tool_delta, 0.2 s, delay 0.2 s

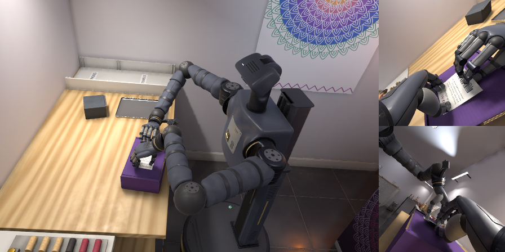R -92 877 929, -9 50 -86, -4 -87 -49, 21, tips 15 27 124, 21 63 125, 4 63 125, -13 63 122, -28 66 110. L -110 891 844, -3 100 2, 99 3 -11, 36, tips 17 -22 125, 22 -73 126, 4 -72 125, -13 -72 121, -27 -75 109. Base. Camera 1834, 6 62 78, 100 -9 0

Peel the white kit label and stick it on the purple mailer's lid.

R498496490500500500498t501502500i500500500m500500500l500500500 L496500509498498499502t495501500i498498500m500500501r500500500l500500500 B500500500
